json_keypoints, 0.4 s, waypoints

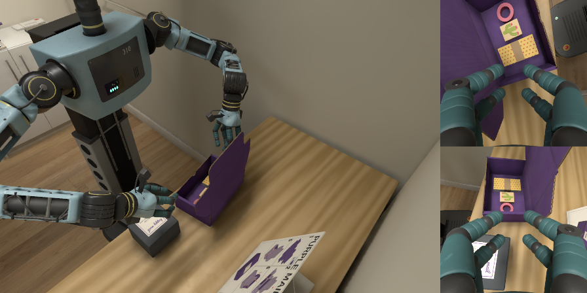R 431 -204 205, 15 74 -66, 99 -7 14, 24, tips 18 -20 131, 19 20 131, -19 20 131, -19 -20 131. L 451 92 184, 6 -32 -95, -90 39 -19, 23, tips 19 19 131, 19 -20 131, -19 -19 131, -19 19 131. Base. Camera 794 -514 865, -37 61 -70, 86 52 0
{"right": {"points": [413.2, -292.7, 284.0, 408.9, -202.3, 202.2, 452.8, -205.5, 208.5], "thumb": [18.4, -20.4, 131.0], "index": [18.6, 20.3, 131.1], "middle": [-18.6, 20.3, 131.2], "ring": [-18.6, -20.1, 131.5]}, "left": {"points": [443.8, 130.4, 297.6, 431.3, 100.1, 180.2, 469.7, 83.5, 188.1], "thumb": [18.7, 19.2, 130.8], "index": [18.6, -19.6, 130.7], "middle": [-18.6, -19.2, 130.9], "ring": [-18.6, 19.3, 130.8]}, "base": [0.0, 0.0, 0.000]}

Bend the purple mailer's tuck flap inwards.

{"right": {"points": [408.3, -305.1, 265.6, 420.3, -199.4, 205.9, 462.9, -211.7, 209.2], "thumb": [18.4, -20.6, 131.0], "index": [18.6, 20.6, 131.2], "middle": [-18.6, 20.4, 131.2], "ring": [-18.6, -20.4, 131.5]}, "left": {"points": [478.4, 239.5, 317.8, 451.4, 150.2, 239.2, 490.8, 136.3, 253.9], "thumb": [18.7, 20.5, 131.2], "index": [18.6, -19.6, 130.9], "middle": [-18.6, -19.7, 131.1], "ring": [-18.6, 19.7, 131.1]}, "base": [0.0, -0.1, 0.000]}
